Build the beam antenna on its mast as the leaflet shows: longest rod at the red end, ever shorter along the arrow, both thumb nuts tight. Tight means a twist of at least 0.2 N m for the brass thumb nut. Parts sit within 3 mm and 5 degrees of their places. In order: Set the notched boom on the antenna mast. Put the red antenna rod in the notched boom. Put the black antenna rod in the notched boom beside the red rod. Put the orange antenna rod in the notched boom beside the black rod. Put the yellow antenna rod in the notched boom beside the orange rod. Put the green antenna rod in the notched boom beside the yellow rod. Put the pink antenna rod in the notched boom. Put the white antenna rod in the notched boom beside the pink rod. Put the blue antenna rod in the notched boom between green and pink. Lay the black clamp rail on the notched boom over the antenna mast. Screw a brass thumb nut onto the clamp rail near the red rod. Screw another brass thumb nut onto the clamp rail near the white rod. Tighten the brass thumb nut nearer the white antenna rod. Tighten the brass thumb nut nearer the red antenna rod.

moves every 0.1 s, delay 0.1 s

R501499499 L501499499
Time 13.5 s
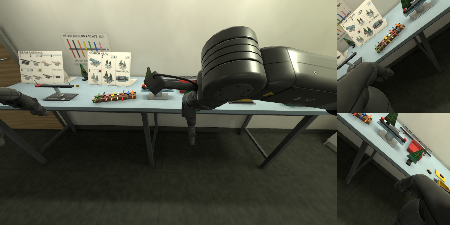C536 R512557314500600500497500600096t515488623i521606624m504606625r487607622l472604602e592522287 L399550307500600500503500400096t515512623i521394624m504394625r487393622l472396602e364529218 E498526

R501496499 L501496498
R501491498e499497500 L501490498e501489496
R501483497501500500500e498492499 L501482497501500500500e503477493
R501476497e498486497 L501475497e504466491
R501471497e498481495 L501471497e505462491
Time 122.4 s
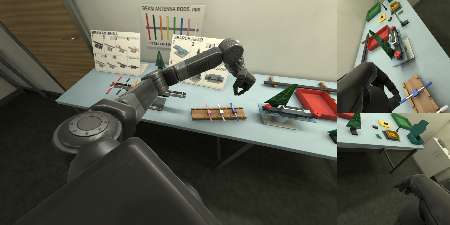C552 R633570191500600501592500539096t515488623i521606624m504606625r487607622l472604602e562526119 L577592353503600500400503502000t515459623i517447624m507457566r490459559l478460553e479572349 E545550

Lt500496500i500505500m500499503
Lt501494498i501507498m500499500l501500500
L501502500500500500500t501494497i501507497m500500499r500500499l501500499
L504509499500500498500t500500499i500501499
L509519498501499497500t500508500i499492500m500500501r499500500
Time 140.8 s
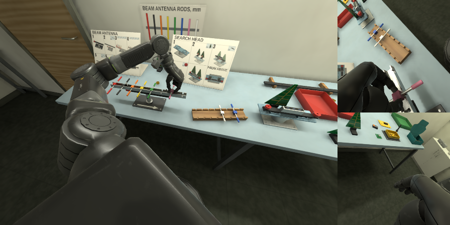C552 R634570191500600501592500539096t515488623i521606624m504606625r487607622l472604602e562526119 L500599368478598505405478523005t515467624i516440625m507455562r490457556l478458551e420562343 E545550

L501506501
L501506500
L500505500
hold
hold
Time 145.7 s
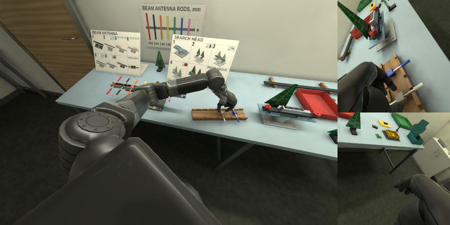C552 R633570191500600501592500539096t515488623i521606624m504606625r487607622l472604602e562526119 L570622349500600500400500501013t515473624i515433625m506456574r490460566l479461559e469586345 E545550

hold
L499500501
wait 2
Lt500496500i501505500
hold
Li501506500
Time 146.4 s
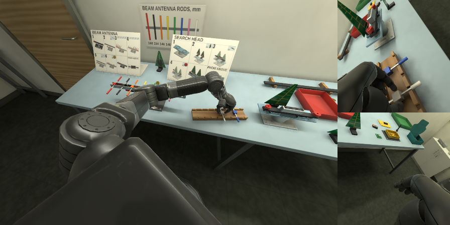C552 R633570191500600501592500539096t515488623i521606624m504606625r487607622l472604602e562526119 L570624349500600500400500501012t515472624i515434626m506456574r490460566l479461559e469587345 E545550

Lt500497500i500505500
Li500501500
Lt500499500i500504499
Lt500493498i501509497m500500498r500500498l500500499
Lt501488496i502514495m500500497r500500497l500500497
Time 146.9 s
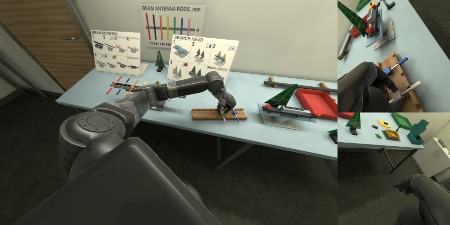C552 R633570191500600501592500539096t515488623i521606624m504606625r487607622l472604602e562526119 L570624349500600500400500501006t515469624i516439626m506456574r490460566l479461559e469587345 E545550

L499495501t501487496i502515495m500500497r500500497
L499486501t501486496m500500497r500500497l501500497
L499474501t501487496m500500497r500500497
L497465502m500500497r500500497l501499498
L491459503500501500500t501486496m500500497r500500497l500500498
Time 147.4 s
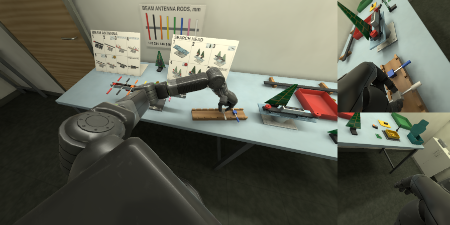C552 R633570191500600501592500539096t515488623i521606624m504606625r487607622l472604602e562526119 L570618349500600500400500501005t515468624i516440625m506456569r490460561l479461555e470586346 E545550

L481454506500503500500
L470457509499504500500m500500497r500499497l500500498
L458464513499505500500
L449476515500506500500m500500497l500499498
L444485516500507500500
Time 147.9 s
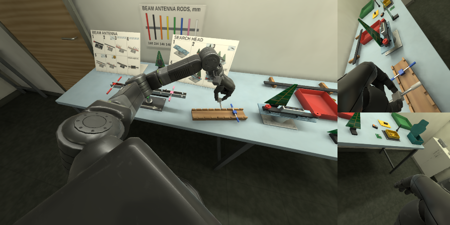C552 R633570191500600501592500539096t515488623i521606624m504606625r487607622l472604602e562526119 L557600353500600500400500506005t515468624i516440625m506456565r490459557l479460552e462578350 E545550

L443492516500507500500m500499498r500499499l500499499
L444494516499507500500
L447495515499507500500
L451496514499506501500r499499499l500499500e457484493
L456497513500505501500
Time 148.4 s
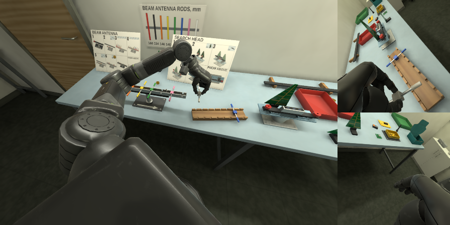C552 R634570191500600501592500539096t515488623i521606624m504606625r487607622l472604602e562526119 L532596359501600500402501517005t515468624i516440625m507455563r490458556l478459551e440573349 E545550

L462497511500504501500
L469497510500504500500
L474498508499504500500
L481500507
L488505504
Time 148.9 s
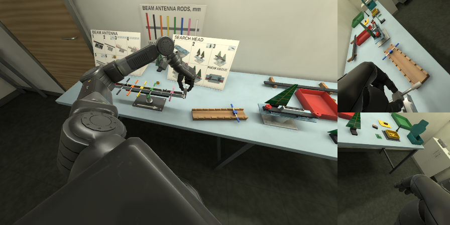C552 R634570191500600501592500539096t515488623i521606624m504606625r487607622l472604602e562526119 L516594364501600500403501524005t515468624i516440625m507455563r490458556l478458551e425566345 E545550

L495506503
L498504501500500501500
L500501501
hold
L501500501
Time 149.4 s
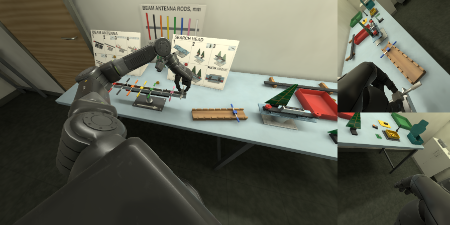C552 R634570191500600501592500539096t515488623i521606624m504606625r487607622l472604602e562526119 L513596365500600500403500524005t515468624i516440625m507455563r490458556l478458551e422565344 E545550

hold
hold
L502500501
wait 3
L501500500
L501502500
L501504500500499500500
L501506500
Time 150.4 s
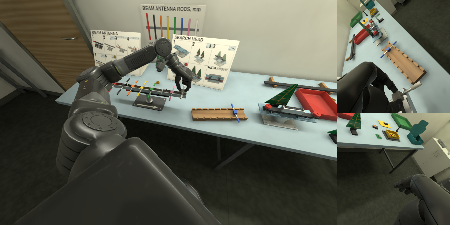C552 R634570191500600501592500539096t515488623i521606624m504606625r487607622l472604602e562526119 L514596364500600500403500524005t515468624i516440625m507455563r490458556l478458551e422566344 E545550

L501506501
L500506501
L500507501
L500507500
L501507500
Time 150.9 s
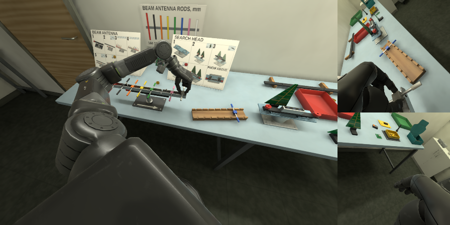C552 R634570191500600501592500539096t515488623i521606624m504606625r487607622l472604602e562526119 L514599364500600500403500524005t515468624i516440625m507455563r490458556l478458551e422566344 E545550

L501506501
L501506501
L500505501
hold
hold
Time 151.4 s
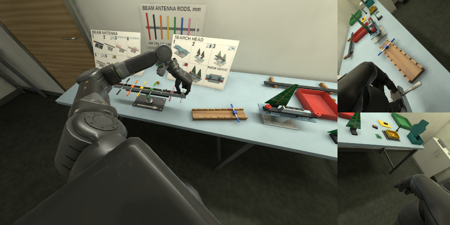C552 R634570191500600501592500539096t515488623i521606624m504606625r487607622l472604602e562526119 L514602364500600500403500524005t515468624i516440625m507455563r490458556l478458551e422567343 E545550

hold
Rt507504501i500503499m500501500
Rt537527501i501509496m500509499r500504499
Rt557557487i503525486m500522495r499513495l497504497
Rt549581467i505530479m500538483r496528485l494509493
Rt509586453i504527478m500535479r496530480l490516486
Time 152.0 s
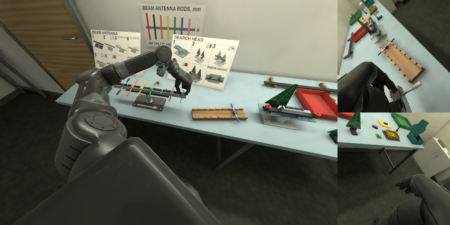C552 R634570191500600501592500538088t553513623i522616620m504617624r487612620l471605602e562526119 L514602364500600500403500524005t515468624i516440625m507455563r490458556l478458551e421567343 E545550

Rt485560464r497521484l491516485
Rt480530482m501508492r498510490l494510489
Rt487511493i501505494m501503497r499505495l497505494
Rt493505498i501504496l498503496 Lt501487496i502513496r500499500
R499501507500499500500r500501499l499503497 Lt500494498i501506498
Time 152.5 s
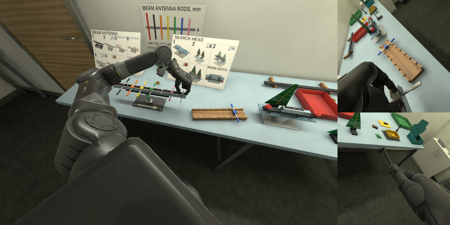C552 R634570191500600501592500539030t559601576i526640602m505653603r483644598l461620589e562526119 L514602364500600500403500524005t515468624i516440625m507455563r490458556l478458551e421567343 E545550

R497503515500497500500i501503496 Lt500501500i500500499r500501500
R494505527499494501500i500503496l500503496 Li500499500r500501500
R492507537499492501500i500501499l500502498 Lt500501500i500499500
R490509547499490501500l500500499 L501494501t500502500i500498500
R489511554499489501500 L501485501t500503500i499497500
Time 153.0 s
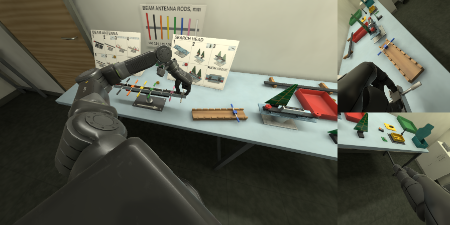C552 R632571199499600500590501544030t556604575i527645596m505653602r482645597l460624584e569527121 L514602364500600500403500524008t515470624i515438626m507455563r490458556l478458551e421567343 E545550

R487511558499488501500i500501499l500501499 L504476500t500503500
R486512560499487501500l500502498 L508473499499499500500i500497500m500502503r500500503l501502502
R486512561500487501500 L517477498i500498500m500501503r500501504l500501503
R486512561499487501500l500501498 L526487497498498499500m500501507r500503504l501502505
R487512561499487501500e554563562 L537495494498497499500r500501506l500501504
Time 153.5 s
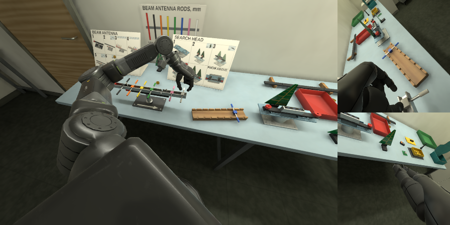C552 R625577225498600498579503561030t556604575i527645595m505653602r482645597l460624585e594541134 L516593364500600500403500523013t514473624i515434625m507456565r490459559l478459553e425566345 E545550

R486512561499487501500 L545499492498496499500
R486511560499487500500l499501499 L552499490498495498500m500500502l500500502
R484512560499487500500l499501499 L557499489497495498500m500500502r500500502
R482512559499487500500 L560499489497495498500m500500502l501500502
R480513557500487501500l500501498 L561499488497495498500m500500502e553504505
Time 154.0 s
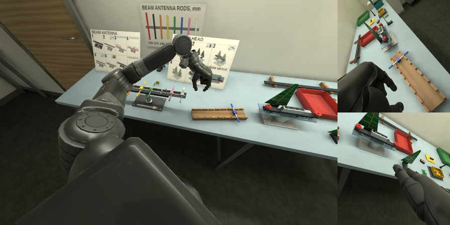C552 R618582253497600496565505576030t556604575i527645595m505653602r482645597l460623585e613565165 L537592360502600496401503516013t514473624i515434626m507457571r490460565l478460558e443572349 E545550

R476514555500486501500 L560499488497494498500m500500502
R473515553500486500500 L559499487497494498500
R468516550500486500500l500501499 L559502487498494497500
R464516547500486500500 L559507488498495497500
R459518542500485500500 L554518489498495498500
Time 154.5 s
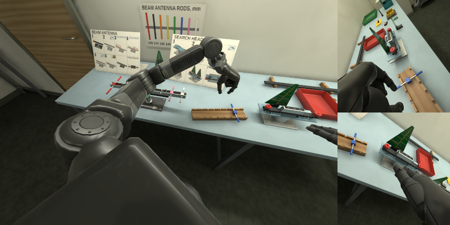C552 R607590279497600494547507588030t556604575i527645595m505653602r482645597l460622586e617573191 L566592354505599490400506507013t514473624i515434626m507457574r490460566l479460559e469574350 E545550

R456519538500485500500l499501498e490516541 L545528491498496498500
R452520532501485500500e487517538 L532536493499497498500
R448520528501486500500l500501498 L521539495499498498500
R446520524501487500500l500501499 L511538498500498499500
R446519522500487500500 L505534498
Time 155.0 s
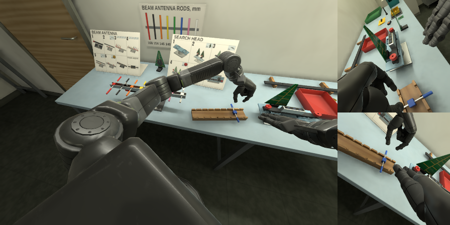C552 R587599297499600493524507597030t556604575i527645595m505653602r482645597l460622587e612580211 L586605350508599487400508502013t514473624i515434626m507457574r490460566l479460559e484579344 E545550

R450520522500488500500l500502498 L501527499
R454521524500488501500l500502498e481514530 L500522499
R463523528501491501500e480514528 L499514500
R473525533501493500500e479513527
R485525535 L500500499
